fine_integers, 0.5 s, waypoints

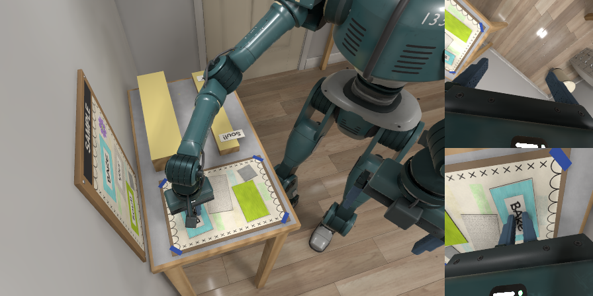R 577 -173 20, 0 1 -100, 90 -43 0, 14. L 439 180 268, 0 0 -100, 0 100 0, 110. Base. Camera 752 110 728, -44 -42 -80, -67 74 -2
57665,-17350,1979,-26525,-16777,-116,1382,43917,17990,26803,-24,31395,-4,11000,0,0,0

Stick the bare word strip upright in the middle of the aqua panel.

56518,-18274,4705,-25970,-17613,-70,4296,44034,17977,26758,-26,31413,-2,11000,-14,0,2
